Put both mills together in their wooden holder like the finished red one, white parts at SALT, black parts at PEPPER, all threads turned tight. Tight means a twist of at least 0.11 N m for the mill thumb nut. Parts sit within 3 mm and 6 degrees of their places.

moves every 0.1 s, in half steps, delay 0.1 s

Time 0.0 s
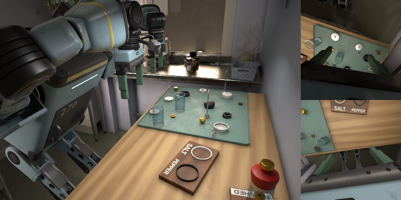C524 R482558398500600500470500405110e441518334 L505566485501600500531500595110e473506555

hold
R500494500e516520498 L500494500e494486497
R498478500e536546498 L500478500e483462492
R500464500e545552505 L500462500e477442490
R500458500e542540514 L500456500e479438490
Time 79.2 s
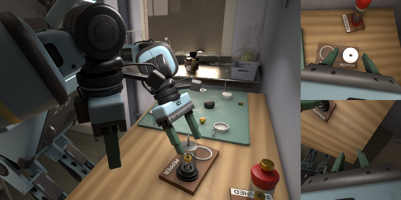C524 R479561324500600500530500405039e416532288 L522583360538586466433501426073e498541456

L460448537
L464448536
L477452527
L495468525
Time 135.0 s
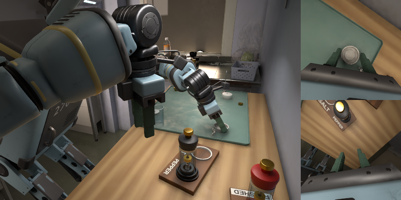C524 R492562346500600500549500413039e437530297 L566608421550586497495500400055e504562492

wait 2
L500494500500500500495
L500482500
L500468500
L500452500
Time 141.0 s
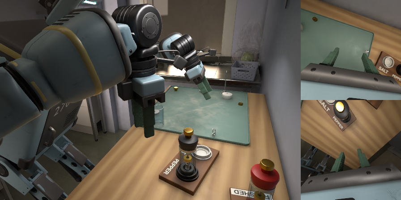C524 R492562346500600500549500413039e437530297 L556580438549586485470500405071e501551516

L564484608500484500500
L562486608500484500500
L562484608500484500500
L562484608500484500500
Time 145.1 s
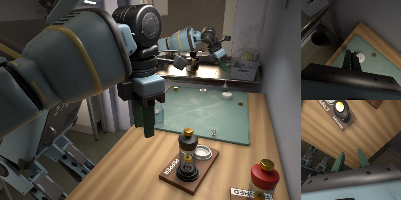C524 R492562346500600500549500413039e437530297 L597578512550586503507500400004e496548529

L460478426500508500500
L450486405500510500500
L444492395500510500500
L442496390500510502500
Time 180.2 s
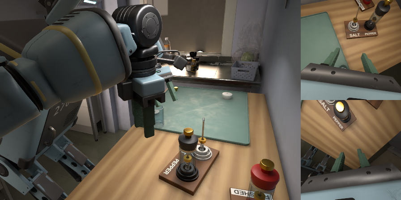C524 R492562346500600500549500413039e437530297 L509579419530583452414501448067e500551521

L471524564509534505500
L484526536504520504500
L494518515
L496510504500502500500
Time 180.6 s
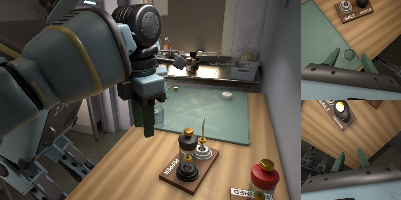C524 R492562346500600500549500413039e437530297 L503584434515586451404501472067e492553536

hold
hold
hold
L502510500
L502524500
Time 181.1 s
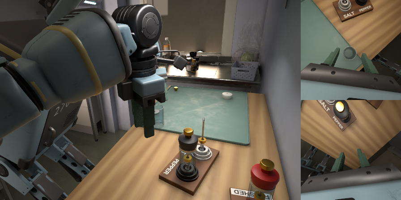C524 R492562346500600500549500413039e437530297 L502585434515586451404501473067e491553537

L502540500
L502546500
L500538500
L500526500
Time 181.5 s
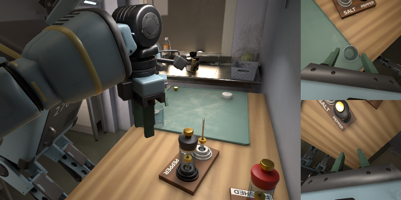C524 R492562346500600500549500413039e437530297 L503593434514586451404501473067e490557537

L500514500
hold
hold
hold
L500500500500500500475
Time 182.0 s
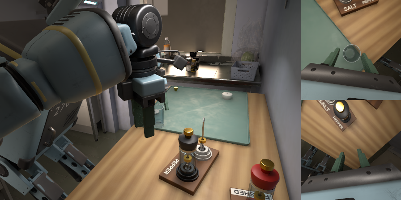C524 R492562346500600500549500413039e437530297 L503596434515586451404501473067e490559537

hold
hold
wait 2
L500500500500500500494
L500492500
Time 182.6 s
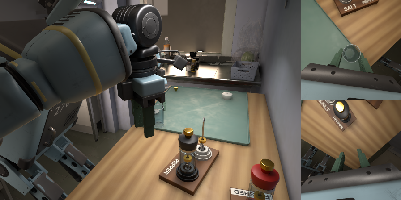C524 R492562346500600500549500413039e437530297 L503596434515586451404501473046e490559537

L500480500e504480496
L500460498e506472495
L500438498
L509422487
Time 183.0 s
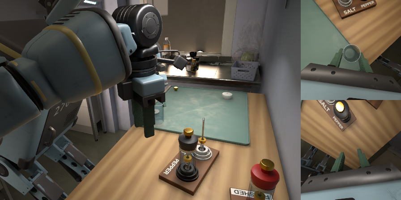C524 R492562346500600500549500413039e437530297 L503590434515586451404501472046e491556537

L521414468500496500500
L534418444502494500500
L546428425500492500500
L553438412500490500500e538458405
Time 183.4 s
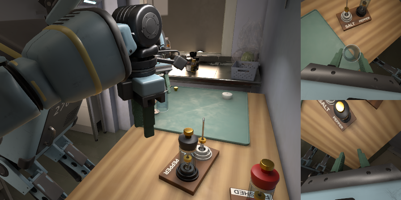C524 R492562346500600500549500413039e437530297 L508573425516587452405501470046e496548528

L556448407500490500500e531460400
L558454403500488500500e523462399
L560458403498488498500
L558462403498488498500
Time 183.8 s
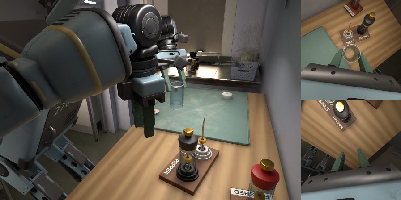C524 R492562346500600500549500413039e437530297 L520561405519587454408500462046e503539507

L558466407500490498500
L551472416500490498500
L543480431500492498500
L531494452498494498500
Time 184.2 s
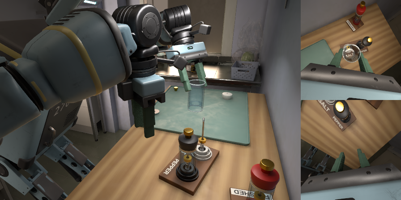C524 R492562346500600500549500413039e437530297 L531554387522587456411500455046e504533485

L519504474498496498500
L511508489
hold
hold
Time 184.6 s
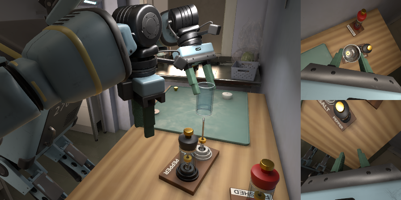C524 R492562346500600500549500413039e437530297 L535555381524586455412500453046e503532477

hold
L500512500
L500528500
L500550500
L500570500
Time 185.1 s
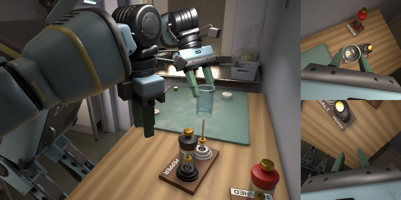C524 R492562346500600500549500413039e437530297 L535558381524586455412500453046e503534477

L500584500
L500584500
L500572500
L500558500
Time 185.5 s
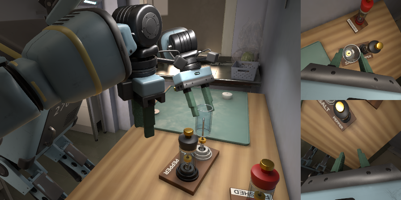C524 R492562346500600500549500413039e437530297 L535574381524586455412501453046e505543479

L500546500
L500540502
L500534502
L500532500
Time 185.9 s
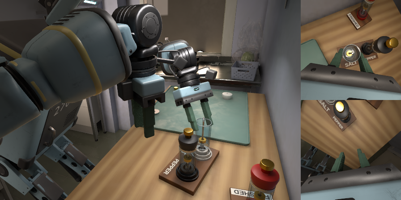C524 R492562346500600500549500413039e437530297 L535585381524586455412501453046e505549480

L500526498
L500520500
L500510500
hold
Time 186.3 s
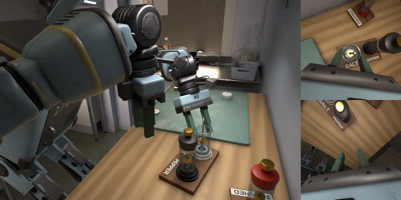C524 R492562346500600500549500413039e437530297 L536591381524586455412501453046e505552481

hold
L500502500500500500521
hold
hold
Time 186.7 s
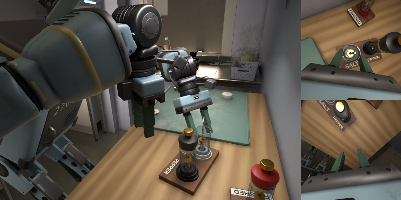C524 R492562346500600500549500413039e437530297 L535591381524586455412501453053e505552481

hold
L498492502
L496480504
L490464519
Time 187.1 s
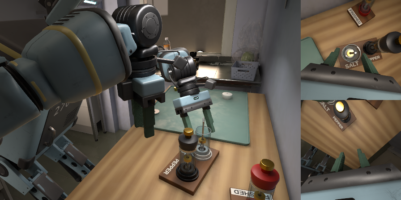C524 R492562346500600500549500413039e437530297 L535591381524586455412501453067e505552481

L480452540
L477448549
L480448540
L485460530502500502500
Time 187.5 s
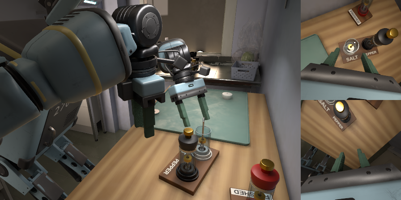C524 R492562346500600500549500413039e437530297 L532582388524586455412501453067e505548488

L487476528502498502500
L481494544504494504500
L470510572506488503500e496492559
L460522595509486505500
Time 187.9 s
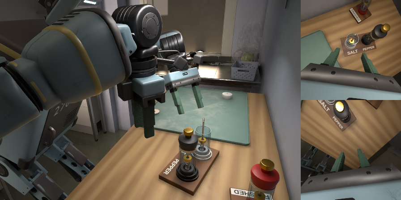C524 R492562346500600500549500413039e437530297 L528576396524587457413500451067e505545494

L455530607509484507500
L452536614511484507500
L450540616511484507500
L450540614511484507500
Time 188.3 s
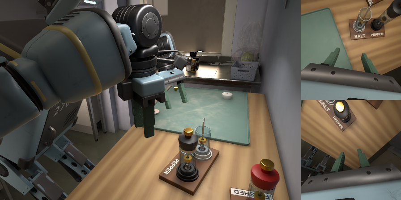C524 R492562346500600500549500413039e437530297 L519582418525590465419500442067e502546513

L450542614511484509500e461508591
L452544612509484509500e454508592
L451544610509484509500e447512588
L456544599509484509500e446514580
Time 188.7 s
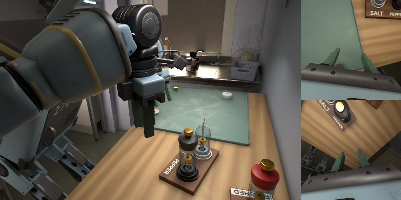C524 R492562346500600500549500413039e437530297 L508590442524594474426500432067e494548533

L465542582507488507500
L476538557505492506500
L485530530
L495518511502498500500
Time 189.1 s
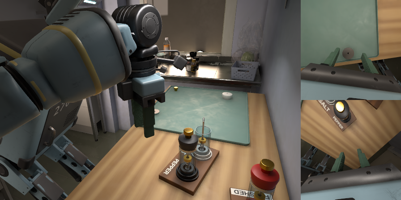C524 R492562346500600500549500413039e437530297 L500599460521596480433500426067e483551547

L498508502
hold
L500500500
hold
L500504500
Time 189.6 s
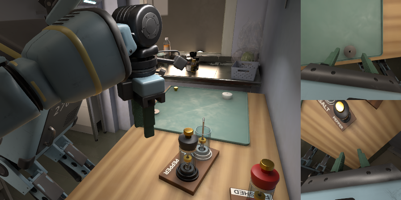C524 R492562346500600500549500413039e437530297 L499602461522596482433501425067e482552548

L502512500
L502526500
L500536500
L500536500
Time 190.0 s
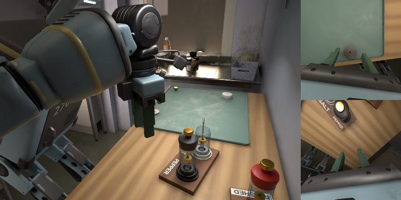C524 R492562346500600500549500413039e437530297 L499604461522596482433501425067e482554548

L500526500
L500516500
hold
hold
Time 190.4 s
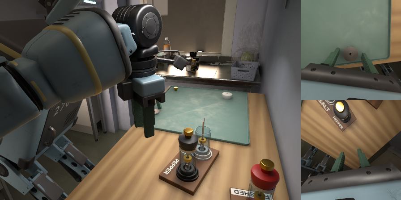C524 R492562346500600500549500413039e437530297 L499610461522596481433501425067e481556548

hold
L500500500500500500474
hold
hold
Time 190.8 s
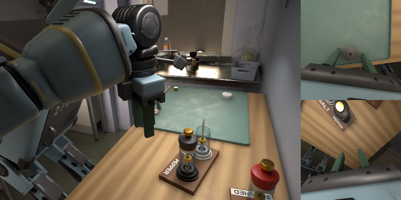C524 R492562346500600500549500413039e437530297 L499611461522596481433501425056e481557548

hold
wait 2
L500492500500500500493
L500480500500500500504
L500462500
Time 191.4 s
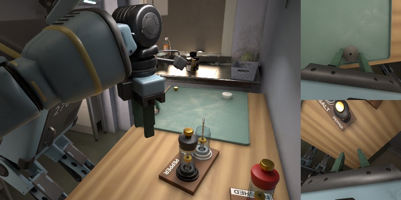C524 R492562346500600500549500413039e437530297 L499610461522596481433501425046e481556548

L500448500e504470500
L505444489
L511450471
L522452443
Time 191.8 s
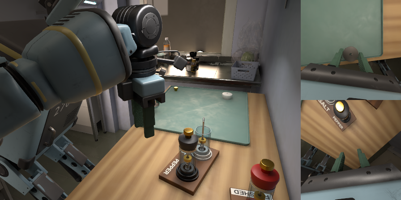C524 R492562346500600500549500413039e437531297 L500600460522596481433501425046e483551548

L535452416
L541454397
L544456389e559474391
L544458387e548472386
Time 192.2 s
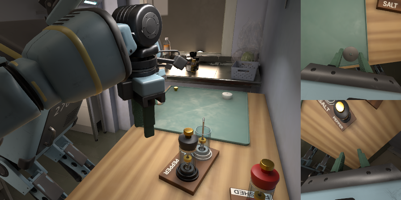C524 R492562346500600500549500413039e437530297 L506590444521596482433501425046e495548531

L544458389e536470389
L544462389
L546460386
L546462386
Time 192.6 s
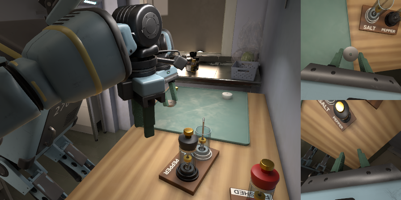C524 R492562346500600500549500413039e437530297 L516581420521596482433501425046e504541506

L546462388
L541464399
L535470416498502498500
L528478439
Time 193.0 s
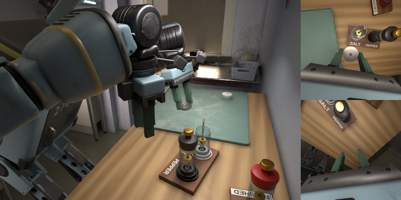C524 R492562346500600500549500413039e437530297 L525573396521596482433501425046e504536481

L520486460
L512492479
L505496493500500500500
hold
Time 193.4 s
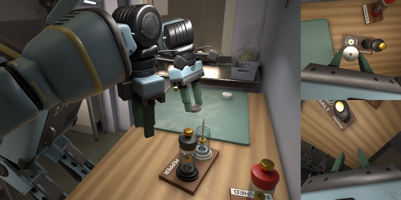C524 R492562346500600500549500413039e437530297 L529569386521596481433500426046e502534471

hold
hold
L511502491
L520506482
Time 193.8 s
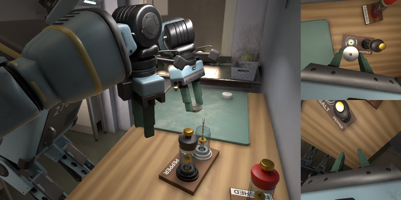C524 R492562346500600500549500413039e437530297 L530569386521596481433500426046e502534470

L525508475
L525510475
L518514482
L509520491
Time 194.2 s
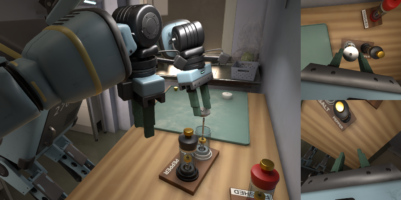C524 R492562346500600500549500413039e437530297 L535571381521596481433500426046e500535464

L504526498
L502532500
L500542500
L500548500
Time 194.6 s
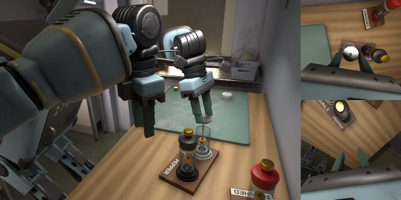C524 R492562346500600500549500413039e437530297 L536577381521596481433500426046e500537463

L500540500
L500526500
L500514502
hold
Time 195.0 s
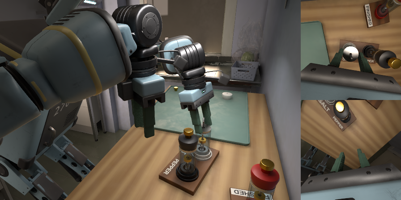C524 R492562346500600500549500413039e437530297 L536585381521596481433500426046e501542464

hold
hold
L500498500500500500527
hold
hold
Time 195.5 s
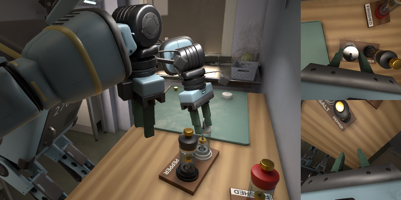C524 R492562346500600500549500413039e437530297 L536585381521596481433500426054e501542464

hold
L498494500
L496482502
L485466514
